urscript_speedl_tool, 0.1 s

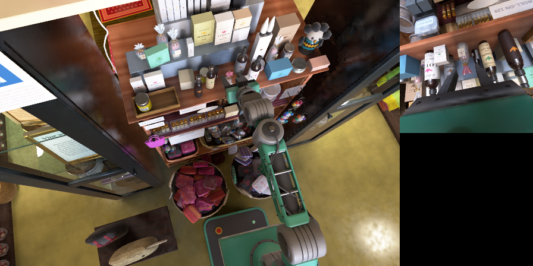R 128 854 496, -21 59 78, -96 1 -26, 50. Camera 950, 1 95 30, 100 -1 0

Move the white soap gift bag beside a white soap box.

speedl(in_tool([0.002, 0.001, 0.062, 0.00, 0.00, 0.00]), a=5)
rq_move(139)
